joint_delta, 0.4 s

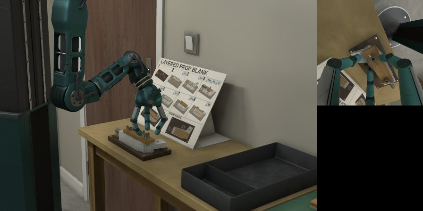R joints -63 -13 125 -37 -96 -118, 247 184 93, 0 1 -100, -99 14 0, 50, tips 0 -33 153, 29 17 153, -29 17 152. Torso joints 811. Base. Camera 699 -1247 607, -27 92 -27, 96 28 1

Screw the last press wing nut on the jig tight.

R492566439497491502501t500500500i500500500m500500500 B500500500
